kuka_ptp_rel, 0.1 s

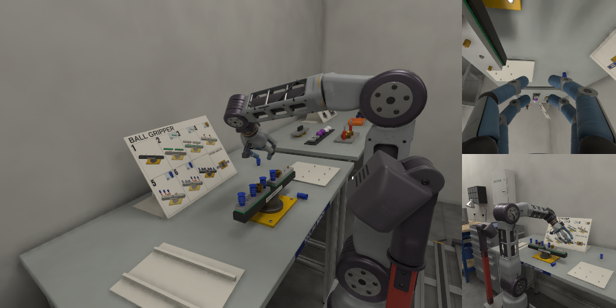R joints -2 -7 108 -45 78 5, 693 -163 144, 8 -69 -72, 99 11 1, 31, tips 18 -24 146, 18 23 146, -18 23 146, -18 -23 147. Torso joints 113. Base. Camera 254 590 424, 59 -75 -30, -80 -60 -8

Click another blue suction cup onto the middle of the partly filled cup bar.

PTP_REL {A1 2.46, A2 3.52, A3 -2.84, A4 -0.28, A5 -0.09, A6 -0.63}
GRIP(31.0)
